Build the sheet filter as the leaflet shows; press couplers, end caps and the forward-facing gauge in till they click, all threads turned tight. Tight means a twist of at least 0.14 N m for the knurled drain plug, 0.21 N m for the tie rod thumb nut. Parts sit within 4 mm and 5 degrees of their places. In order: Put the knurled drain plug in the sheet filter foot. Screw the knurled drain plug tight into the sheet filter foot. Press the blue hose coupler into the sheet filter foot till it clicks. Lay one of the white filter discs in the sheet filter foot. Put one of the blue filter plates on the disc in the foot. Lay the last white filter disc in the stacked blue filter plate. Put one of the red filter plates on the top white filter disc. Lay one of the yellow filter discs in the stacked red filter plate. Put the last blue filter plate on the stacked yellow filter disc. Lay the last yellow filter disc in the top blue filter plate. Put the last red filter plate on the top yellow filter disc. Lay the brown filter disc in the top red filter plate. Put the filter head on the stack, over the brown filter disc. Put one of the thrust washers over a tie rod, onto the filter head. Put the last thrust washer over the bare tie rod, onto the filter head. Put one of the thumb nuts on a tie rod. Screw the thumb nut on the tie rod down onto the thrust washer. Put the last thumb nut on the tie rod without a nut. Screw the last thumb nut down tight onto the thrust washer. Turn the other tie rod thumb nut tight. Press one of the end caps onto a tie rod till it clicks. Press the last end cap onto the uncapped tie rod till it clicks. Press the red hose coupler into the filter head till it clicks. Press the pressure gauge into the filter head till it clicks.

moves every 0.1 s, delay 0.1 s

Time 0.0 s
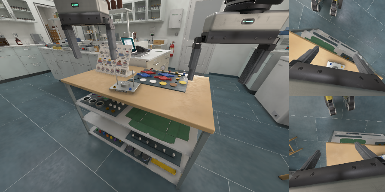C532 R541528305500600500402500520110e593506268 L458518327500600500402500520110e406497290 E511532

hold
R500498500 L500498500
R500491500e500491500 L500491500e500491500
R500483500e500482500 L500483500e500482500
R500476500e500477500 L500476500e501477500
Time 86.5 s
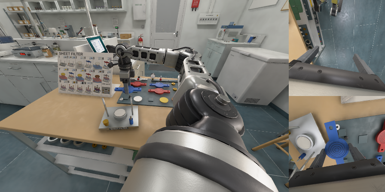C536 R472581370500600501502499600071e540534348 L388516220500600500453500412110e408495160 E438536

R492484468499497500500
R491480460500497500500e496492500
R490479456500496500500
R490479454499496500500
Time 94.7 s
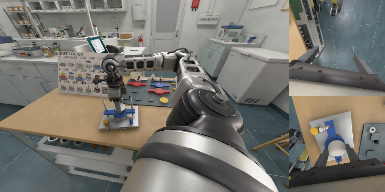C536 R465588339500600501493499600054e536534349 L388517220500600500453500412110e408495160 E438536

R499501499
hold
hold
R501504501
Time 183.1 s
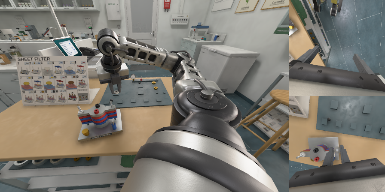C536 R462567342489597523590500544020e533537349 L388517220500600500452500412110e408495159 E438536

R491508480
R495510488
hold
hold
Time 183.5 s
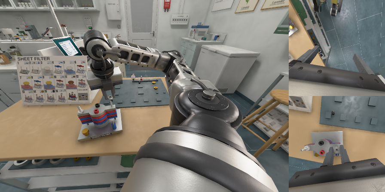C536 R458568333489597524590500543020e526537350 L388517220500600500452500412110e408495160 E438536

hold
R500504500
R499508500
R499510501
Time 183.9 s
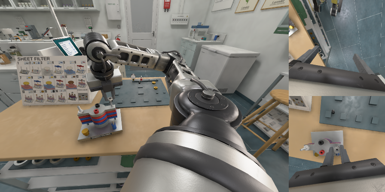C536 R458569333489597524590500543020e526537350 L388517221500600500452500412110e408495160 E438536

R500511501
R501515500
R500520500
R500517501
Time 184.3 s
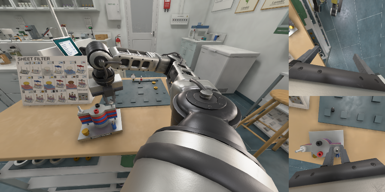C536 R458575333489597524590500543020e527539350 L388517221500600500452500412110e408495160 E438536

R500511501
R500505501
hold
hold
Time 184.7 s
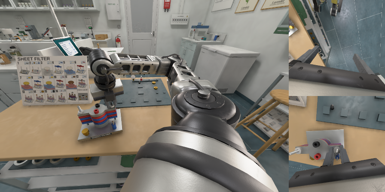C536 R458579333489597523590500543020e528540350 L388517221500600500452500412110e408495160 E438536

R500500501500500500524
hold
R500500500
hold
